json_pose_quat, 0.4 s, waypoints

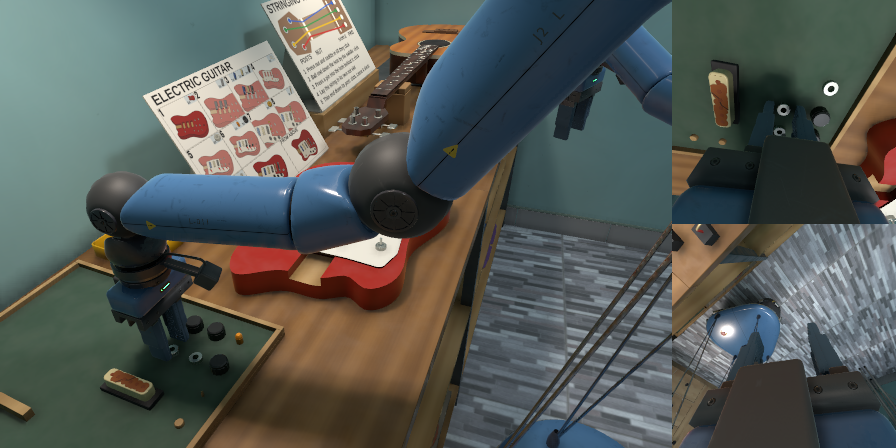R 355 -386 114, 1 0 -100, -5 -100 0, 60. L 521 481 33, 0 0 -100, 37 -93 0, 27. Base. Camera 8 630 529, 61 -57 -55, -70 -71 -4
{"right": {"position": [0.355, -0.386, 0.114], "rotation": [0.000, -1.000, 0.026, -0.003], "gripper": 0.060}, "left": {"position": [0.521, 0.481, 0.033], "rotation": [0.001, 0.982, 0.188, 0.000], "gripper": 0.027}, "base": [0.000, 0.000, 0.000]}

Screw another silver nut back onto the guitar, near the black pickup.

{"right": {"position": [0.356, -0.386, 0.114]}, "left": {"position": [0.521, 0.481, 0.022], "rotation": [0.001, 0.982, 0.188, 0.001]}}
